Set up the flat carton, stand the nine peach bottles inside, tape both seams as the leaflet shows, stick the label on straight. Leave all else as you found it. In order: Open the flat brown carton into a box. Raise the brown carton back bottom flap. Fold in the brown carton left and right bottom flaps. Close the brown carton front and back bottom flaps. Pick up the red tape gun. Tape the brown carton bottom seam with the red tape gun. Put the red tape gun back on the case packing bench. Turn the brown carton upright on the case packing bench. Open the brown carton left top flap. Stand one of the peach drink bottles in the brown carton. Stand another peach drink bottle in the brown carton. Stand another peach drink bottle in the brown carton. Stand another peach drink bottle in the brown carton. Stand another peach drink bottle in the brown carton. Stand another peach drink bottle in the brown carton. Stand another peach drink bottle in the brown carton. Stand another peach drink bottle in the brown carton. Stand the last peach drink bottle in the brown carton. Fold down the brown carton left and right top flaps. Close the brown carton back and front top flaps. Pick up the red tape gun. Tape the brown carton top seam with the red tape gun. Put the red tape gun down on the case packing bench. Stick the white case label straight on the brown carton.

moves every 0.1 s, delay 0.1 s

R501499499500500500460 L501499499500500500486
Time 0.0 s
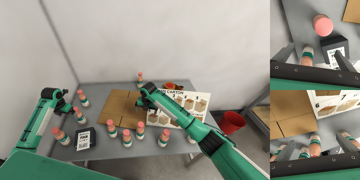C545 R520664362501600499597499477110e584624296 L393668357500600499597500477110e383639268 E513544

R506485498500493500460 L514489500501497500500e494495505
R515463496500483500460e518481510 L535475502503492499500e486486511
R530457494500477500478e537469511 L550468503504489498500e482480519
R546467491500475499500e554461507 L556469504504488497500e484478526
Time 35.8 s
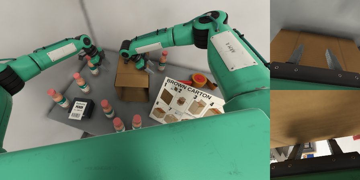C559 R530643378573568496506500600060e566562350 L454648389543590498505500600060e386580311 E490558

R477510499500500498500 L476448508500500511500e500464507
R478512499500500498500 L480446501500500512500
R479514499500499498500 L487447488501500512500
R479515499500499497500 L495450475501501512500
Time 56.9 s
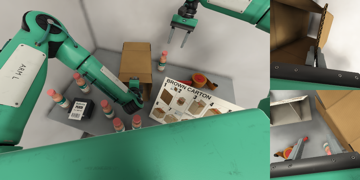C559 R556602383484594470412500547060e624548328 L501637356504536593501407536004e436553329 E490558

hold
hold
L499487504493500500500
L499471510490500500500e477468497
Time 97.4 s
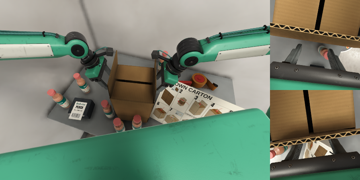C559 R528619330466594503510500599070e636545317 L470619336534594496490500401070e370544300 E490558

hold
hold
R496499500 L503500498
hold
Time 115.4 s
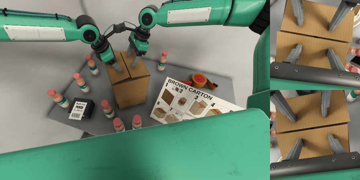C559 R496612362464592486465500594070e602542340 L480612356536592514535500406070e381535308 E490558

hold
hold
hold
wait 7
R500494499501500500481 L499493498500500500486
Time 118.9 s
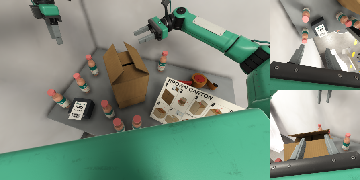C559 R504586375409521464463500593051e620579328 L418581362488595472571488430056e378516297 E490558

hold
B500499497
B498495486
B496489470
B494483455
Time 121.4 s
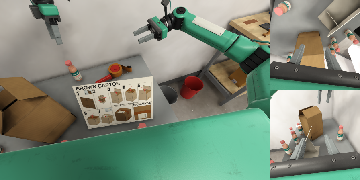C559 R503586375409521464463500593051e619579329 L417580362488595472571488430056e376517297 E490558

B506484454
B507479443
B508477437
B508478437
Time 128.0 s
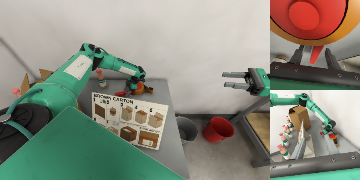C550 R595588339408521532533500595051e651583228 L481686400448585486526500403056e449579367 E531550

hold
L500499499
hold
hold
L500499499500499500460
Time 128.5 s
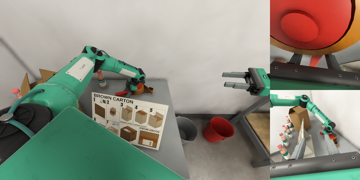C550 R595588339408521532533500595051e651583228 L481689400449585487526501403056e450582367 E531550

L500499499500499500460
L499499499500500500460
L499499499500500500472
hold
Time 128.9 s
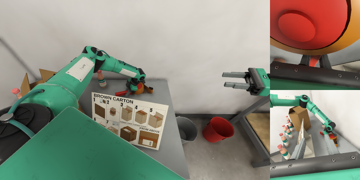C550 R595588339408521532533500595051e651583228 L481689400449585486527501404022e450582367 E531550

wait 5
L498499499
hold
hold
hold
L499494499
L499486499
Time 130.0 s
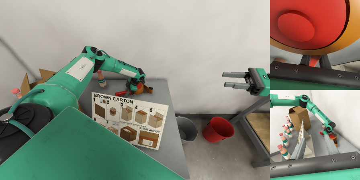C550 R595588339408521532533500595051e651583228 L481689400449585487527501404022e450582367 E531550

L501471499
L504458498500500498500e490475505
L517455489498496496500e494476504
L533457480495491494500e500483502
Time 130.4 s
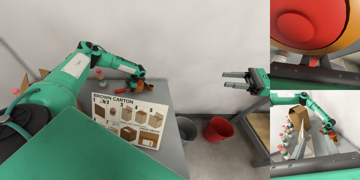C550 R595588339407521532532500595051e651583228 L481678400449585486526500404022e446575368 E531550

L540458476493489493500e506486502
L541458475493489493500e508486502
L541457475493489493500
L540457475492489493500
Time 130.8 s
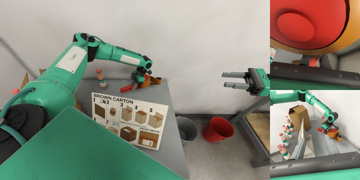C550 R595588339408521532533500595051e651583228 L497661390459586471540489409022e446567369 E531550

L540457475492489494500
L541458475492489494500e511491500
L542457476493489494500e512491500
L541457476492489494500e513492500
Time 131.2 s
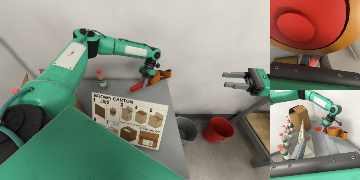C550 R595588339408521532533500595051e651583228 L515643379472585455553474419022e450563369 E531550

L540457475492489494500e513492500
L540457476492489494500e515493501
L540457476492489494500e516493499
L540457476492490495500e518494499
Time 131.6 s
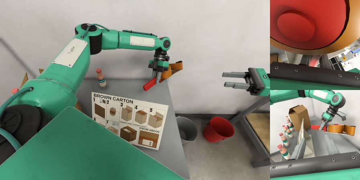C550 R595588339407521532533500595051e651583228 L533624369487580441563461433022e454558369 E531550

L540457476492490495500e517493498
L537460478492490495500e515494498
L521475487495494497500
L506490495
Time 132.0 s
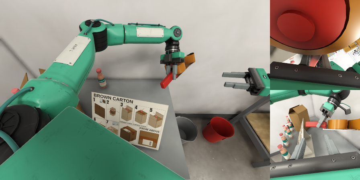C550 R595588339408521532533500595051e651583228 L548609360500573431568450447022e461555369 E531550

L499499499500499499500
hold
hold
L499498499502500499500
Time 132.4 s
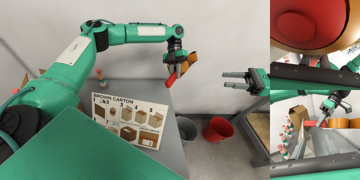C550 R595588339408521532533500595051e651583228 L552605358504570429570447452022e461555368 E531550

hold
R498498498
hold
hold
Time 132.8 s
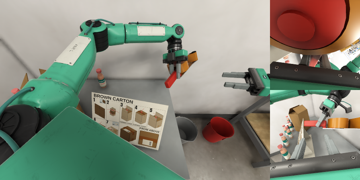C550 R595588339407521532533500595051e651583228 L552605358504570429570447452022e461555369 E531550

hold
R499497499 L499497499
R499492499e499494503 L499492499e504494500
R498485499e499486503 L499484500e504485500
R498478498e499481503 L499477500e504480500
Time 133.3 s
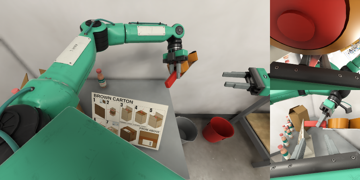C550 R594587339407521532533500595051e651582228 L552605358504570429570447452022e461555368 E531550

R499474498e499479504 L498473499e503479500
R499474499e499479504 L498473499e503478500
R499478499e499480504 L499477500e504480500
R499480499e499481504 L499480500e504481500
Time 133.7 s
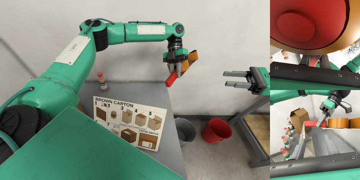C550 R595586339408521532533500595051e651582228 L552603358504571429570447451022e461554369 E531550

R499481499e499482504 L499480499e504482500
R498481499e499483504 L499480499e504482500
R498481499e499484504 L499481499e504483500
R498482499e498485504 L499482499e504484500
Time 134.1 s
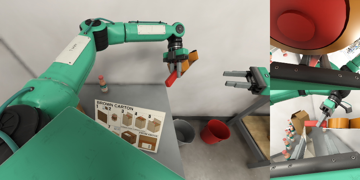C550 R594586339407521532533500595051e651582228 L552603358504570429570447452022e461554368 E531550

R499481499e498482504 L498480500e504482500
R499482499e499480503 L498481500e504481500
R499487499e499485503 L499486499e504485500
Le505494500
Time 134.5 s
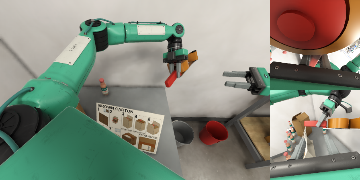C550 R594587339407521532532500595051e651581228 L552604358504570429570447452022e461554368 E531550

hold
hold
hold
hold
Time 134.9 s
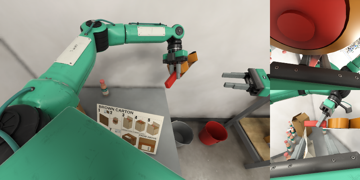C550 R595588339407521532533500595051e651583228 L552605358504570429570447452022e461555368 E531550

B500500501
R498498498 B498503511
B496509527
L495498501 B493514543
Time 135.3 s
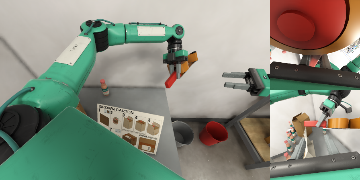C550 R594588339407521532533500595051e650582228 L552605358504571429570447451022e460555369 E531550

L492498503501500498500 B491517555
B489519562
B489520563
B490518559
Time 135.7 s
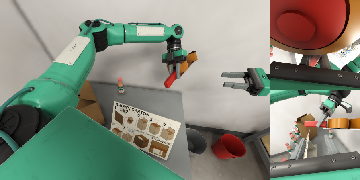C550 R594588339407521532532500595051e651582227 L551605358505570429569447451022e460555368 E531550

B492515549
B494510535
B497505519
B499504512
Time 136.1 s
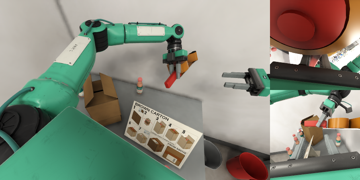C550 R595588338408521532532500595051e652582227 L552605358505570429569446451022e462555368 E531550

B500507520
B499512536
B497517550
B496521560
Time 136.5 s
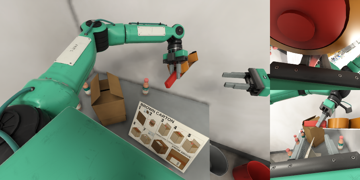C550 R594588339407520532533500595051e648582229 L551605358504571430569447451022e458555370 E531550

B496523564
B497522561
B497518553
B497513541
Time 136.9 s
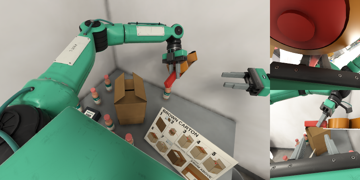C550 R594588338407521532532500595051e651582230 L552605358505570429569446452022e457555367 E531550

B498508525
B500504512
B501505515
B502510529
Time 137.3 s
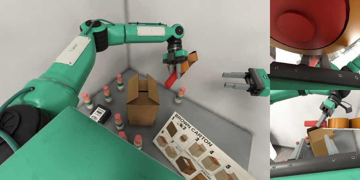C550 R595588338408521532533500595051e652582227 L552605358505571429569446451022e462555368 E531550

B503516545
B504520556
B504522563
B504522563
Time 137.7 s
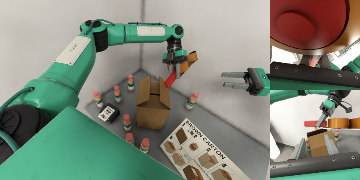C550 R593588339407521532532500595051e649582229 L551605359504571429569447451022e459555369 E531550

B504520557
B503516547
B502511533
B501505516
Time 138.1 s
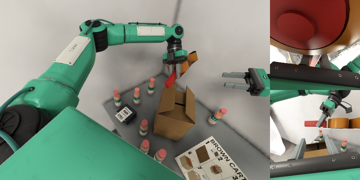C550 R594588338408521532532500595051e652582226 L552605357505570429569446451022e461555367 E531550

hold
hold
hold
hold
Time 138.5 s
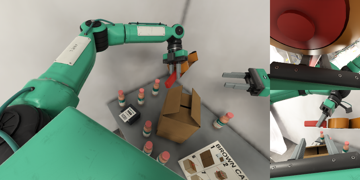C550 R594588338407521532533500595051e651582227 L552605358504571429569447451022e461555368 E531550

hold
hold
hold
hold
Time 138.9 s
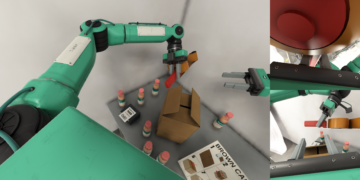C550 R594588339408521532533500595051e651582227 L552605358504571429569447451022e461555368 E531550

E499500
E485504
E458512
E426522
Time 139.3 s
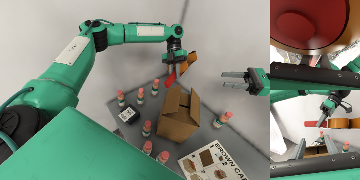C550 R593588340407521530531500595051e651582230 L550605359505571429570447452022e459555368 E530550

E404529
E400531
E416526
E448516
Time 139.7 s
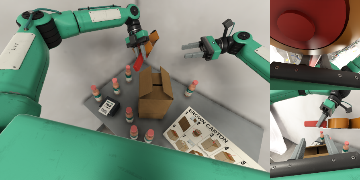C556 R550586367402521496496500600051e643581284 L503603369530571436582447480022e415554346 E509556

hold
hold
hold
hold
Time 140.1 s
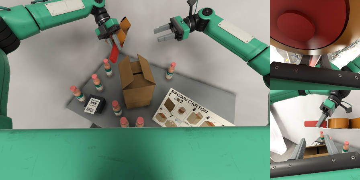C560 R526585374405521479478500598051e632580309 L480603368541571442584447495022e396553329 E499559

hold
hold
L516489478497493494500
L533481458492487488500
L538478450490485486500
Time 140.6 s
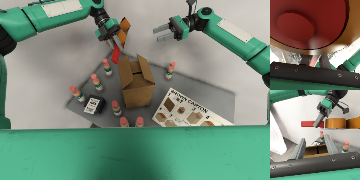C560 R525585374405521478478500598051e632580309 L484600362549565442581442503022e393554327 E499559

L538476451489484486500e478529486
L538476451488484486500e482539486
L538477452488485485500e488546486
L537477453488486485500e492546486
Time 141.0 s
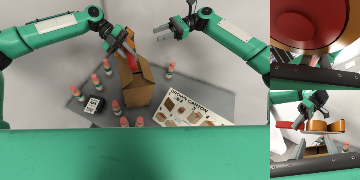C560 R525585374405521478478500598051e632580310 L502591341573543447564430532022e383565322 E499559

L537477453487487485500e498544488
L537476453487487485500
L536476453487487485500e508540491
L535477453486488484500e514542492
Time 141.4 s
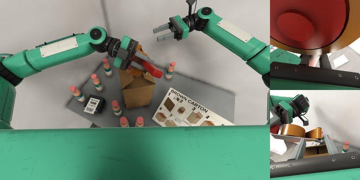C560 R525585374405521478478500597051e632580310 L519581321589515458539427556022e382583316 E499559

L533481453486489483500e518540494
L522499458486490484500e515551482
R498500499 L509517466487491485500
R488506499e491509505 L495525481489492487500
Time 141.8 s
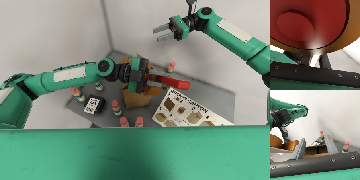C560 R525585374405521478478500598051e631580310 L531579303595485473512435575022e387602312 E499559

R477514500e483522507 L485528496490493489500
R472519501e478528508 L480529504491495489500
R470521501500501500500e477524509 L479531506491495488500
R468522501e477518510 L478534507490494488500
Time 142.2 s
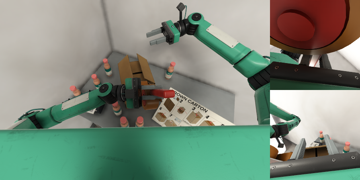C560 R516592375405521478478500598051e626588312 L525592302593465485494447585022e389631284 E499559

R466524501e476514512 L478534507491494488500
R462527501 L486521503495497492500
R457530502500501500500 L496506500498499496500
R456532503
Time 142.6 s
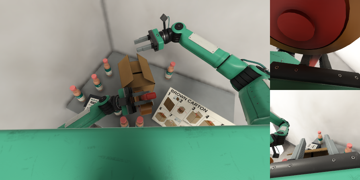C560 R500603377404521479478500598051e616595318 L518603304588452496481459589022e392643257 E499559

R459533503e467515510 L500498500
R476535501
R494537499
R506534499
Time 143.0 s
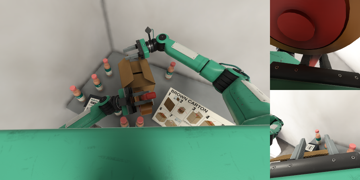C560 R487620378404521479479500598051e603603320 L518603304587451496481459589022e394644255 E499559

R511529500e498510494 L502498498500500500500
R512527501
R511527501
R509526501
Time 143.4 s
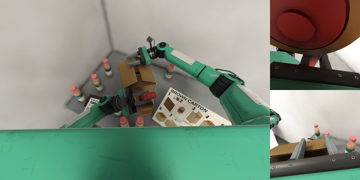C560 R490630379404520479479500598051e601608318 L518603304587451496481459589022e393644256 E499559

R508522501
R506520500
R503519499
R502514499
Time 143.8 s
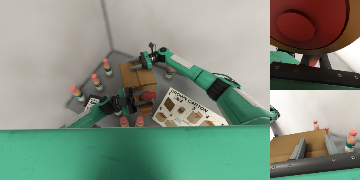C560 R493640379404519479479500598051e599612316 L518603304587451496481459589022e393644256 E499559

hold
hold
R501514499501501497500
hold
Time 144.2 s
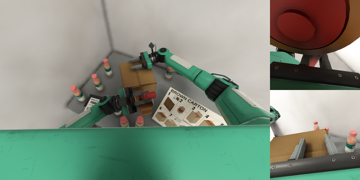C559 R493640380404518479479500598051e598613317 L518603305587451496481459589022e393644257 E499559

hold
hold
hold
L500498501
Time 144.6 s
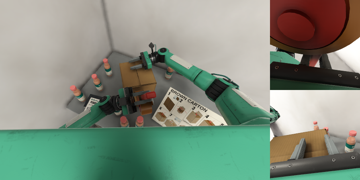C559 R493640381404518480479500598051e598613317 L518603305587451496481459589022e393644257 E499559

L500498502
hold
hold
hold
L506499503e508504500
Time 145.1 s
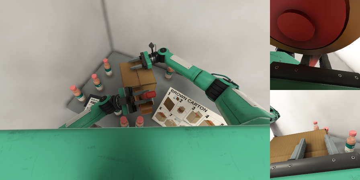C559 R493640381404518480479500598051e598613317 L518603306587451496481459589022e393644257 E499559

L511502504500499500500e517509495
L509519500504499501500e521513481
L504535496507499502500e516511477
L500527503
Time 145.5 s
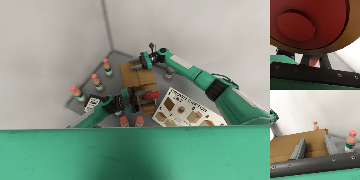C559 R493640380404518480479500598051e598613317 L521607306588452496480457588022e399648253 E499559

L497510513
R501514498 L497501511
L499499504501500500500
hold
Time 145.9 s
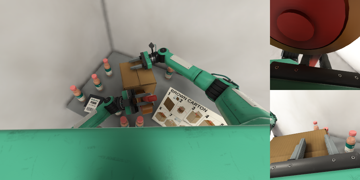C559 R493640381404518480480500598051e598613317 L521614309588453495481455587022e402649252 E499559

L500498502
L499498503
L498497508
L497496513
L498496511
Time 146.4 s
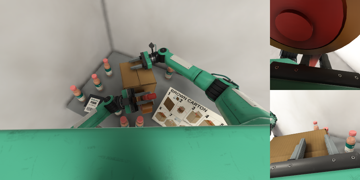C559 R493640381404518480479500598051e598613317 L520614311588452495481456588023e402649253 E499559

hold
hold
hold
L499496502
L499492502
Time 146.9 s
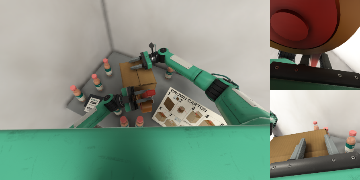C559 R493640381404518480479500598051e598613317 L520613312588452496481457588023e402649254 E499559

L499485502
L499479502
L499474502
L499472503504500500500
